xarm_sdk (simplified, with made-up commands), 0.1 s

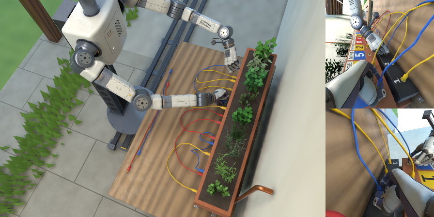R 738 -19 30, 66 -2 -75, 3 100 0, 3, tips 19 33 106, 19 57 108, 7 45 63, -10 43 56, -22 41 51. L 755 156 130, 68 -6 -73, 9 100 0, 3, tips 19 -33 107, 18 -57 108, 6 -45 63, -10 -43 56, -22 -42 51. Base. Camera 746 -736 1422, -23 37 -90, 94 32 -10
right.set_servo_cartesian([738.3, -18.8, 29.7, -179.9, 41.2, 178.1])
right.set_gripper_position(26)
right.move_thumb(19.2, 33.2, 106.5)
right.move_index(18.6, 57.5, 108.0)
right.move_middle(6.7, 44.8, 62.9)
right.move_ring(-10.0, 43.0, 55.8)
right.move_little(-21.8, 41.5, 51.0)
left.set_servo_cartesian([755.0, 155.9, 130.3, 179.9, 43.0, 174.6])
left.set_gripper_position(24)
left.move_thumb(19.0, -33.3, 106.9)
left.move_index(18.4, -57.4, 108.1)
left.move_middle(6.1, -44.8, 62.9)
left.move_ring(-10.1, -42.9, 55.9)
left.move_little(-21.9, -41.8, 51.0)
base.move(0.0, 0.0, 0.0)

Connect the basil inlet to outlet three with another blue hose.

right.set_servo_cartesian([740.9, -19.9, 29.5, -179.8, 41.3, 178.0])
right.set_gripper_position(0)
right.move_thumb(18.0, 44.2, 101.6)
right.move_index(20.3, 45.9, 101.6)
right.move_middle(6.7, 44.8, 63.0)
right.move_ring(-9.9, 42.7, 55.9)
right.move_little(-21.1, 40.7, 51.5)
left.set_servo_cartesian([756.5, 156.1, 129.5, 179.9, 42.9, 174.6])
left.set_gripper_position(0)
left.move_thumb(18.9, -45.1, 100.9)
left.move_index(21.1, -45.2, 101.0)
left.move_middle(6.1, -44.8, 63.0)
left.move_ring(-10.6, -42.7, 55.6)
left.move_little(-21.3, -41.1, 51.2)
